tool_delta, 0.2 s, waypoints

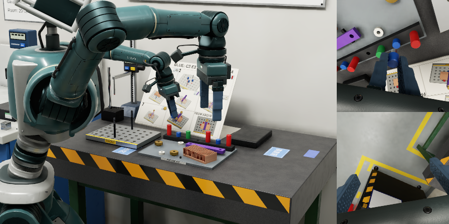R 104 337 1224, 0 100 0, -18 0 98, 110. L 22 534 1883, 24 97 7, -31 1 95, 17. Base. Camera 659, 0 27 96, 100 0 0

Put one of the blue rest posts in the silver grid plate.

R500500500500500500500 L547532496498500492484 B500500500
